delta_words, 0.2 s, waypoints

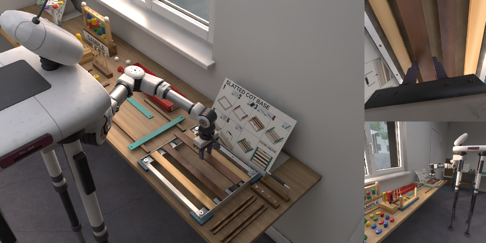R 109 1223 1099, 1 100 0, -75 1 -66, 37. Base. Camera 1310, 0 68 73, 100 0 0

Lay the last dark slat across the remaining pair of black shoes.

R left 2 down 9 away 3 tipaway 3 tipright 2 close 10 B500500500
